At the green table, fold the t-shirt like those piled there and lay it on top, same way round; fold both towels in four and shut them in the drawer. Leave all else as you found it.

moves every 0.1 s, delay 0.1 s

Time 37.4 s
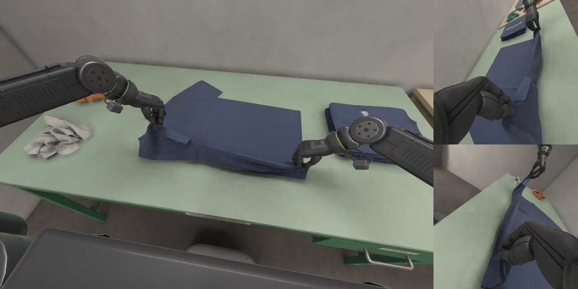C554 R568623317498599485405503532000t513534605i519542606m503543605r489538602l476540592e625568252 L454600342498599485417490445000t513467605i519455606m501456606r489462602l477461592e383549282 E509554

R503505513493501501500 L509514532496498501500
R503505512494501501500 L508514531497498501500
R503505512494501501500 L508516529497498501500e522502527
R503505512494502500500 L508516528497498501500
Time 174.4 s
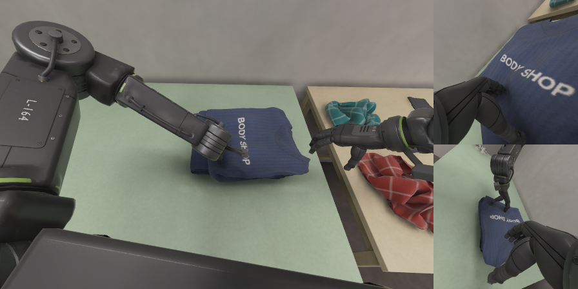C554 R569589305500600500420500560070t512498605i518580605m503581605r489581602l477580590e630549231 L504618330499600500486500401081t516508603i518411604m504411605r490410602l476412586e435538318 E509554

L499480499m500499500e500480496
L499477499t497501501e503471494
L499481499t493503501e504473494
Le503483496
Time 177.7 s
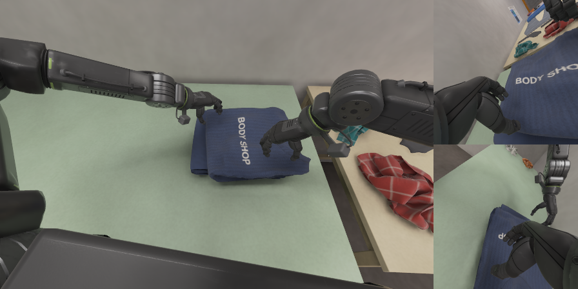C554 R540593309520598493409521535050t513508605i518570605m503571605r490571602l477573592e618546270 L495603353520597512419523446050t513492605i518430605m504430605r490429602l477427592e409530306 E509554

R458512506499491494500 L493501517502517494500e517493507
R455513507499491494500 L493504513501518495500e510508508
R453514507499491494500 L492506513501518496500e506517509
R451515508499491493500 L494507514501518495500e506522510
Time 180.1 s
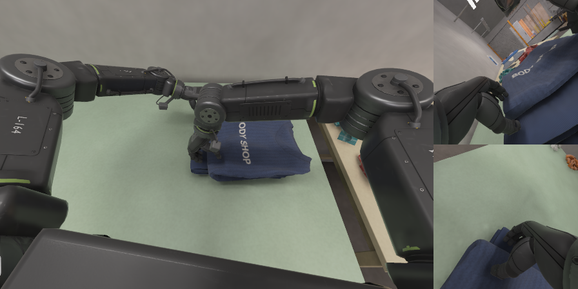C554 R494612318542591497410542506050t513508605i518570605m503571605r490571602l477573592e568548304 L492612369543590500410543499050t513492605i518429605m504430605r490429602l477427592e420549314 E509554

R501508498 L501507498
R501506498 L501506498
R501504499 L501504498
hold
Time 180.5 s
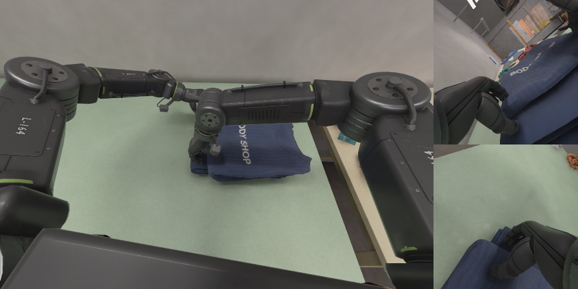C554 R494615317542591497409542506050t513508605i518570605m503571605r490571602l477573592e568550304 L492615369543590500410543499049t513491605i518429605m504430605r490429602l477427592e421550314 E509554

hold
Lt499502500
hold
Lt499503500
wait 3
R502499499 Lt499504500
hold
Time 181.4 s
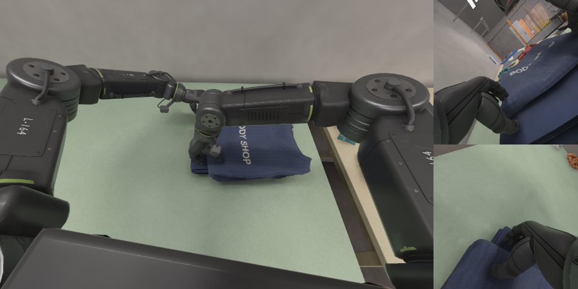C554 R494615318542591497409542506050t513508605i518570605m503571605r490571602l477573592e568550304 L492615369543590500410543499049t513491605i518429605m504430605r490429602l477427592e421550315 E509554

hold
R502500499
Lt500504500
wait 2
Lt500505500
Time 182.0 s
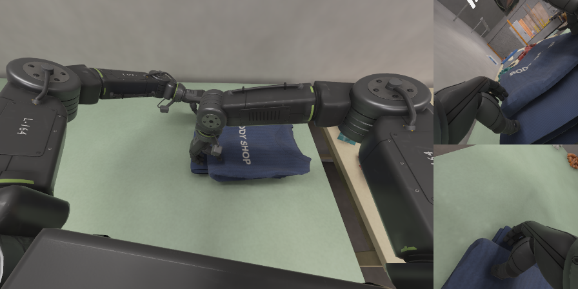C554 R495615318542591497409542506050t513508605i518570605m503571605r490571602l477573592e569550304 L492615369543590500410543499050t513492605i518429605m504430605r490429602l477427592e421550315 E509554

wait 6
R502500499500500499500t500504500i500495500m500495500r500495500l500495500 L502501499501500499500t500497500i500505500m500505500r500505500l500505500
R503500499500500498500 L503501499501500498500t500496500
R504500499500500497500t500504500i500495500m500495500r500495500l500495500 L504502499500500497500i500505500m500505500r500505500l500504500
R504500499500500497500t500504500i500495500m500495500r500495500l500495500 L505502499500500496500t500496500i500505500m500505500r500505500l500504500
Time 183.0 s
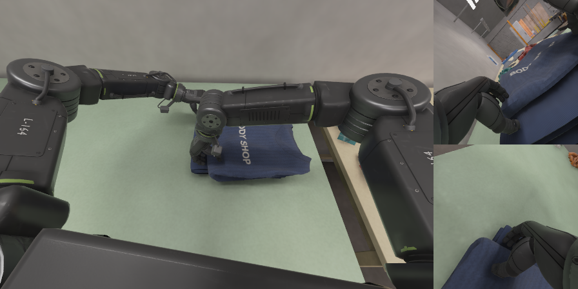C554 R495616318543590497410543506042t513511605i518566605m503567605r490567602l477568592e569550304 L492615369544590500410544499043t513489605i518434605m504434606r490433602l477432592e421550315 E509554

R504500499500500497500t500504500i500495500m500495500r500495500l500495500 L505502499t500496500i500505500m499505500r500505500l500504500
R504501499500500497500t500504500i500495500m500495500r500495500l500495500 L505502498500500496500t500496500i500505500m499505500r500505500l500504500
R504501499500500496500t500505500i500495500m500495500r500496500l500495500 L505502498500500496500t500496500i500505500m500506500r500505500l500504500
R504501499500500495500t499505500i500495500m500495500r500496500l500495500 L505502499500500495500t500496500i500505500m500506500r500505500l500504500
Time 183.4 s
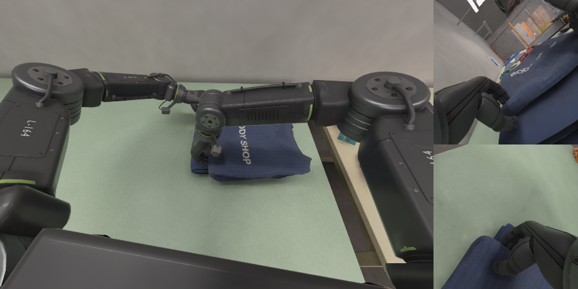C554 R496616318546589497412546506032t513515605i518560605m503561605r490561602l477562592e568549304 L493616369547588500412547499032t513484604i518439605m503439606r490439602l477437592e422552315 E509554

R504501499499500495500t499505500i500495500m500495500r500496500l500495500 L504502499500500495500t500497500i500505500m500506500r500505500l500505500
R504501499499500495500t500505500i500495500m500495500r500496500l500495500 L504502499500500495500t500497500i500505500m500506499r500505500l500505500
R504502499499500495500t500506500i500495500m500495500r500496500l500495500e493495501 L504502499500500494500t499497500i500505500m500506499r500505500l500505500
R504502498500500495500t500506500i500495500m500495500r500496500l500495500e492491501 L505503498500500494500i500505500m500506500r500505500l500505500
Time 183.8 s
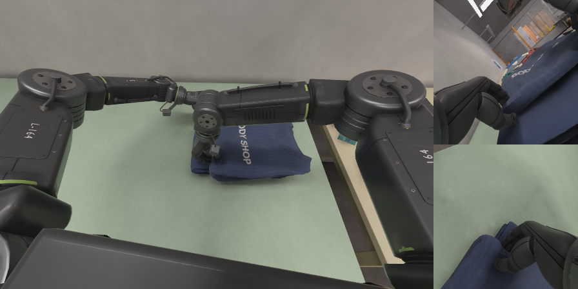C554 R498616318551586497414551506021t513521605i518554605m503555605r490556602l477556592e566549304 L494616369552586500414552499020t513478604i518445605m503446605r490445602l477442592e422555315 E509554

R504502498500500495500t500506500i500495500m500495500r500496500l500495500e491489501 L505503498500500495500t499498500i500505500m500505500r500505500l500505500
R505502499500500496500t500507500i500495500m500494500r500496500l500495500e491490501 L506503499501500496500t500498501i500506500m500505500r500505500l500506500
R505502499500500496500t500507500i500494500m500494500r500496500l500495500 L505504499501500497500t500498501i500506500m500506500r500505500l500506500
R505502499500500497500t500507500i500494500m500494500r500496500l500494500 L505504499500500497500t500497501i500507500m500506500r500505500l500506500
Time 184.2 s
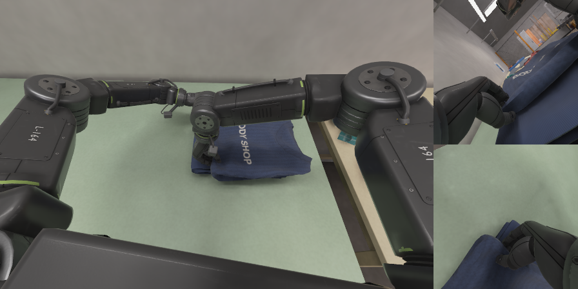C554 R499617317555583496417555506009t512527605i518549606m503549606r490552602l476550592e564546304 L496616370556583500417556499012t513475604i518450606m503451606r490451602l477449592e422558314 E509554

Rt500508499i500493499m500494499r500496500l500494500 Lt500495500i500508499m500507499r500505500l500506500
R502501499t500506499i500492499m500493499r500496500l501494500 Lt499500500i500509498m500508499r500505500l500506500
Rt501505498i500492498m500493499r500495500l501494500 Lt500500499i500510497m501509498r500505500l501506500
Rm500492499r500495500 Lt501489497i499509497m501506497r500506500l501505500
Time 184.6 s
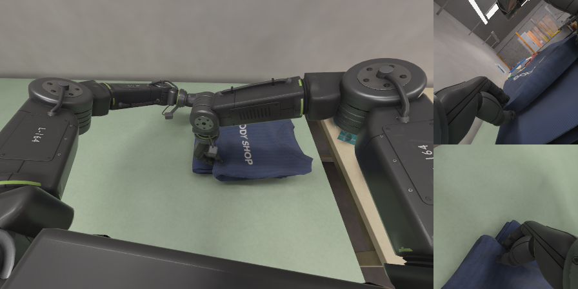C554 R500617317557582497418557506005t512527606i518545606m503545607r490547602l476543592e563545305 L497617370558581500419558499008t513475605i518454607m503455607r490457603l476456592e423559315 E509554

Rt502517496i499493498m501496498r500492500 Lt503474490i498515493m501508494
Rt504533488i498487494m501493495 Lt505462481i497522489m501512492
Rt506544477i497480490m502490493 Lt505460478i497524488m501513492
Rt507546473i497476487m501487492
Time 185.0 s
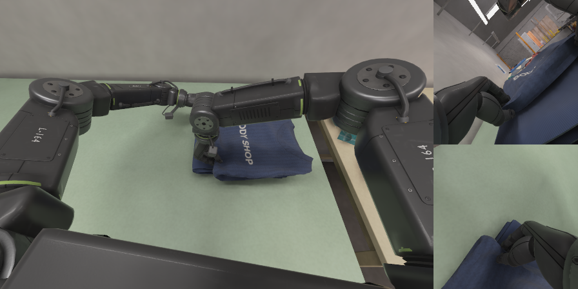C554 R500617317557582497418557506003t511528606i518544606m503544606r489541603l477540592e563545305 L497617370558581500419558499005t513471604i519454607m503454607r490462603l477460592e423559315 E509554

Rr502493496 Lt505464479m500515492
Li497527487
Lt505464479m499516492
Rr501494497
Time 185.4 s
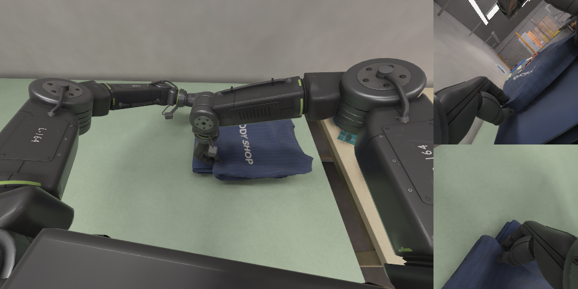C554 R500617318557582497418557506002t512529606i518544606m505544606r490541603l477540592e563545305 L497616370558581500419558499004t513470604i518454607m505453607r490462603l477460592e423559315 E509554

Lt506463478
Li497527486m500517491
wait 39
R501496500 L501499499
R500492500 L501495499
R500488500 L500491500
R499487500 L499489500
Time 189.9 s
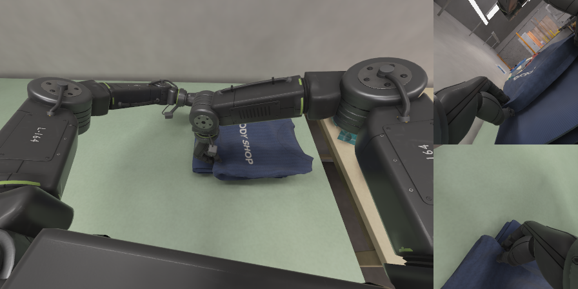C554 R499616318557582497418557506002t512529606i518544606m505544606r490541603l477540592e563544305 L497615370558581500419558499004t513470604i518454607m505454607r490462603l477460592e422559315 E509554

R498488500500500500500e496492500 L498489500
R497490501e493490500 L498490501
R495493502e492492500 L497493502
R494496503 L496496502
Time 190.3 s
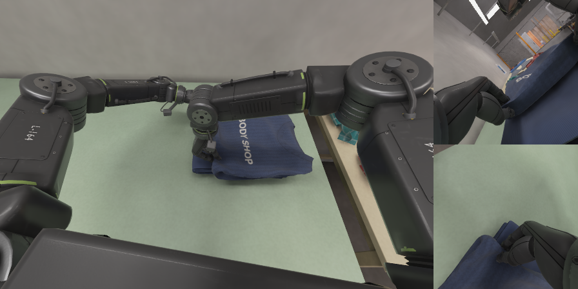C554 R499613318557582496418557506002t512529606i518544606m505544606r490541603l477540592e562542304 L496613370558581500419558499003t513470604i518455606m505454607r490462603l477460592e421557314 E509554

R491498505 L494497504
R489499506 L493498505
R486499507 L491498505
R485499509e483509502 L490499506
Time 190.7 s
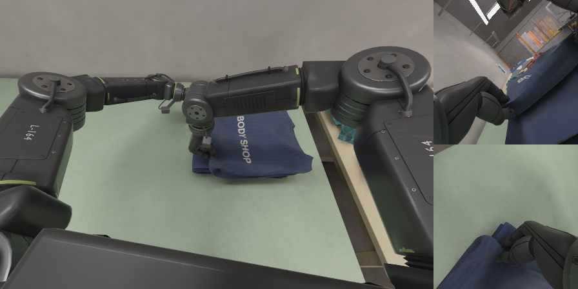C554 R496611319557582496418557505002t512529606i518544606m505544606r490541603l477540592e559541304 L494611371558581500419558499003t513470604i518455606m505454607r490462603l477460592e421556314 E509554

R484499509e483513502 L490499506
R484499509e485514501 L490499506
R485499508e485514501 L491499506
R487499507e485514501 L491499505
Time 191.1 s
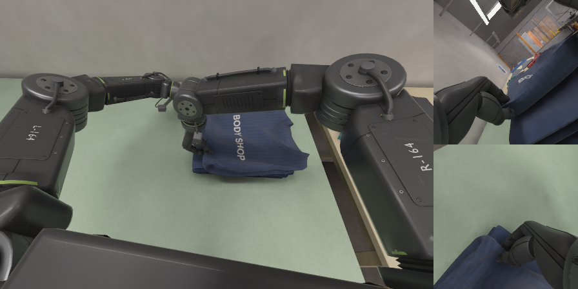C554 R491611322557582496418557506002t512529606i518544606m505544606r490540603l477540592e554544305 L491611373558581500419558499003t513470604i518455606m505454607r490462603l477460592e422557314 E509554

R489499505e489510500 L493499504
R492500504 L495499502
R495503502 L497501501
R497505500 L498504500
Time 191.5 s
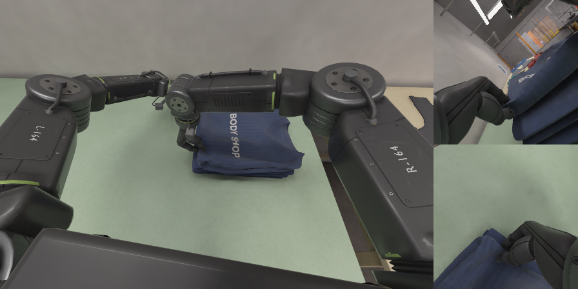C554 R487611325557582496418558506002t512529606i518544606m505544606r490540603l477540592e550547305 L488611375558581500419558499003t513470604i518455606m505454607r490462603l477460592e423558314 E509554

R499509499 L499507499
R500511499 L500510498
R501510499 L500508498
R501506499
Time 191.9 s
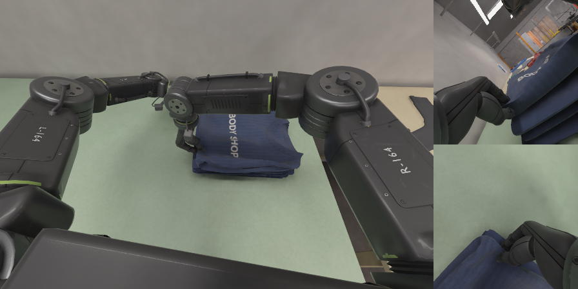C554 R486613325557582496418557506002t512529606i518544606m505544606r490540603l477540592e549548305 L488613376558581500419558499003t513470604i518455606m505454607r490462603l477460592e423559315 E509554

hold
hold
hold
R499500499 L499500499
R497500499 L498501499
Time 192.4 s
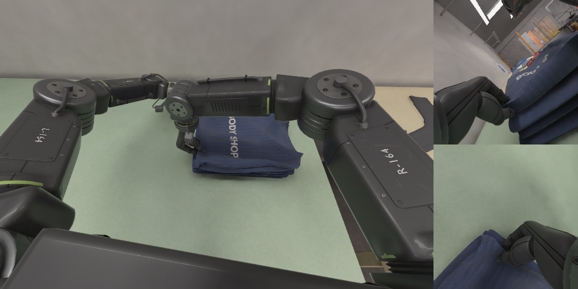C554 R486615325557582496418557506002t512529606i518544606m505544606r490540603l477540592e549549305 L488614375558581500419558499003t513470604i518455606m505454607r490462603l477460592e424560315 E509554

R495500499 L497501499
R495500499 L496501499
R496500499
hold
